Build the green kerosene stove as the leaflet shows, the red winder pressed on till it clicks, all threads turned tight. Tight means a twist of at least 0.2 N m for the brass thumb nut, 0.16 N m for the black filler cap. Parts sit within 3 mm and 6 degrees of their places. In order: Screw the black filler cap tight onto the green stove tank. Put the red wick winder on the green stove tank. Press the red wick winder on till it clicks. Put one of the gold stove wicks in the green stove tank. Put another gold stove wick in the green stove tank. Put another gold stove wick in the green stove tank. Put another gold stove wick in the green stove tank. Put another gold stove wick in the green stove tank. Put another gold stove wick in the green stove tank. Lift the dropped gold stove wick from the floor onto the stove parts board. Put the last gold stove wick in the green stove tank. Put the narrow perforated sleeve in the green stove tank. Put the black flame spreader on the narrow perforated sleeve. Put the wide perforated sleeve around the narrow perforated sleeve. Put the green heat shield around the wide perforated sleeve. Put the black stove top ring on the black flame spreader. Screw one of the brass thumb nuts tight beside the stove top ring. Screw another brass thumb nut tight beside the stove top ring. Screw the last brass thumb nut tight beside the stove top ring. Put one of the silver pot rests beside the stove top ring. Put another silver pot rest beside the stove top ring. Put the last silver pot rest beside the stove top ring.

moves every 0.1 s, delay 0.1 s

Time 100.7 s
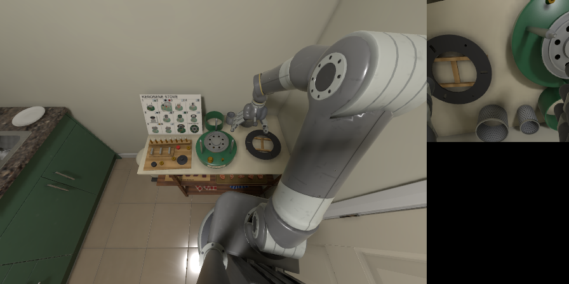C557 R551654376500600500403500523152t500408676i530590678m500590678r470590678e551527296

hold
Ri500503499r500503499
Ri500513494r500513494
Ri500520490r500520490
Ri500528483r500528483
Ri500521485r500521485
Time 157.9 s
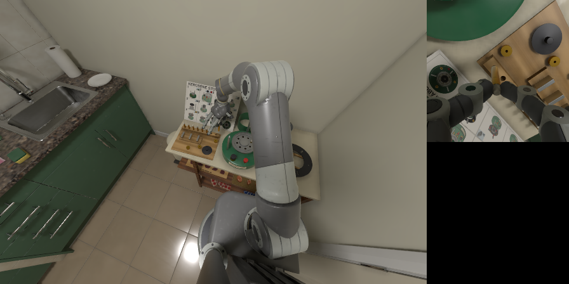C557 R513677402494600497417493445006t500483675i530599675m500512678r470601674e533550326

R545465473499498499500r500497501
R544467474i500497501r500498501
R538475477499499500500
R532488481499499500500
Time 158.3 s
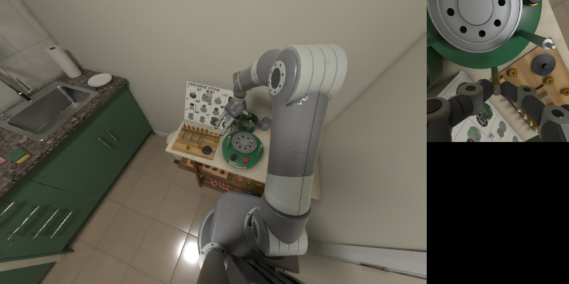C557 R532661390494600497418493443006t500483675i530597675m500512678r470596676e543536312

R522510487
R512528493499499499500
R504533498e498511516
R501528500
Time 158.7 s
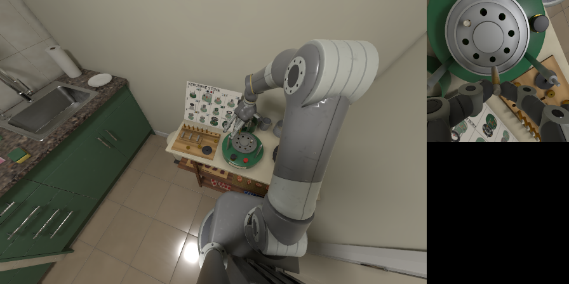C557 R542664384494600496419493442006t500483675i530595676m500512678r470595676e547535309

R500515500
hold
hold
hold
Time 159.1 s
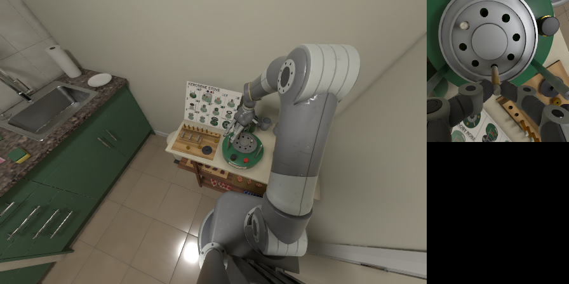C557 R542672384495600496419493442006t500483675i530595676m500512678r470595676e547538313

R500504500
R500508499
R500510499
R500512500
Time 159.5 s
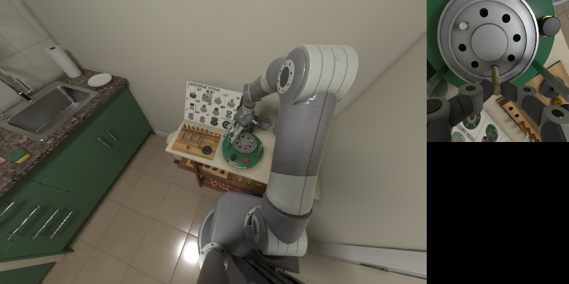C557 R542673384495600496419493442006t500483675i530595676m500512678r470595676e547538314

R500519500501500500500
R500525500
R500523499
R500515500
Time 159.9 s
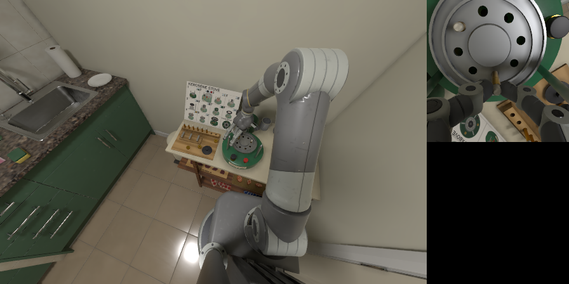C557 R542682384495600496419493442006t500483675i530595676m500512678r470595676e547542318

R500507500
hold
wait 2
R500499500t500505498m500493497
R500498500t500499500m500499500
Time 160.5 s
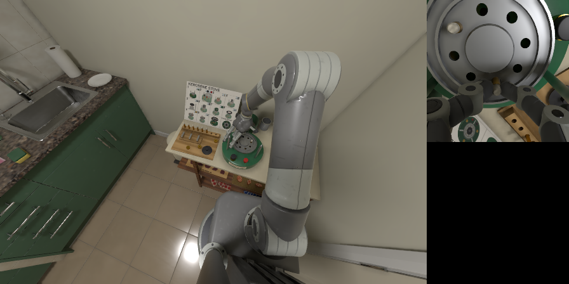C557 R542686384495600496419494442006t500483675i530595676m500512678r470595676e547544320

Rt500498500m500501500
Rt500497500m500502500
Rt500497500m500504500
R500498500t500492500i500508496m500510500r500508496
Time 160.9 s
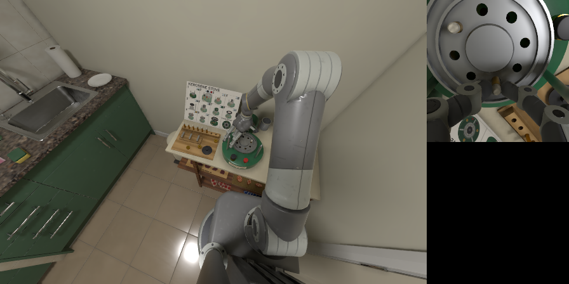C557 R542685384495600497419494442010t500480676i530595676m500514678r470595676e547543320

R500486500t500487500i500519490m500516500r500517490
R500473500t500489500i500520488r500521487
R498463500i500515489r500519487
R495461502i500506495r500513490
